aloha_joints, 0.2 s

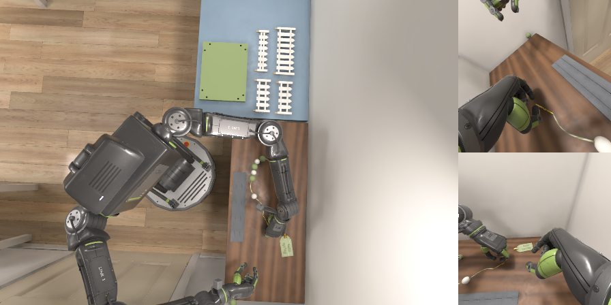R joints 117 19 -147 85 60 15 107, 585 -8 181, -11 63 -76, 94 32 13, 12, tips 15 28 124, 15 66 126, 6 43 74, -10 41 66, -21 39 59. L joints 79 40 -95 75 107 -49 -32, 554 163 42, -12 0 -99, -52 85 6, 5, tips 17 -32 107, 18 -62 108, 6 -44 74, -10 -40 66, -21 -39 59. Torso joints 405. Base. Camera 305 185 1263, -7 8 -99, 75 66 0
[1.377, 0.700, -1.650, 1.305, 1.872, -0.857, -0.559, 0.06, 0.017, -0.032, 0.107, 0.018, -0.062, 0.108, 0.006, -0.044, 0.074, -0.010, -0.040, 0.066, -0.021, -0.039, 0.059, 2.038, 0.332, -2.563, 1.490, 1.042, 0.266, 1.864, 0.12, 0.015, 0.028, 0.124, 0.015, 0.066, 0.126, 0.006, 0.043, 0.074, -0.010, 0.041, 0.066, -0.021, 0.039, 0.059, 0.405, 0.000, 0.000, 0.000]

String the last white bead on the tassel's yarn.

[1.428, 0.737, -1.736, 1.401, 1.781, -0.741, -0.304, 0.06, 0.017, -0.032, 0.107, 0.018, -0.062, 0.109, 0.006, -0.044, 0.074, -0.010, -0.040, 0.066, -0.021, -0.039, 0.060, 2.038, 0.332, -2.563, 1.490, 1.042, 0.265, 1.864, 0.12, 0.015, 0.028, 0.125, 0.015, 0.065, 0.126, 0.006, 0.043, 0.074, -0.010, 0.041, 0.066, -0.021, 0.040, 0.059, 0.405, 0.000, 0.000, 0.000]
